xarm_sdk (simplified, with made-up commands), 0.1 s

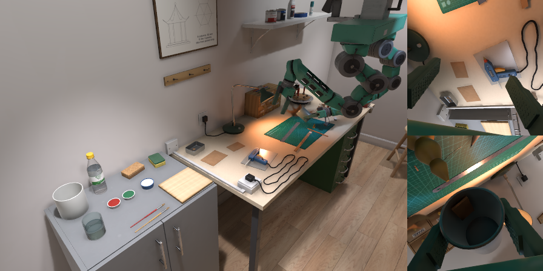R 275 33 820, 81 49 -31, -39 86 33, 67. L 273 407 1020, 22 14 -97, -84 53 -11, 104. Base. Camera -446 1691 1636, 64 -60 -48, -70 -71 -5
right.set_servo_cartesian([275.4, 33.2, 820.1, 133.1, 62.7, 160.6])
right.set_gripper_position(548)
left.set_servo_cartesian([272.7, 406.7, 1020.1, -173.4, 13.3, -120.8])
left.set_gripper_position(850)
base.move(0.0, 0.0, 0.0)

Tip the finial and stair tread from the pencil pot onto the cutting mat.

right.set_servo_cartesian([278.7, 38.2, 828.7, 138.5, 68.0, 167.0])
right.set_gripper_position(501)
left.set_servo_cartesian([272.8, 406.7, 1020.2, -173.3, 13.3, -120.8])
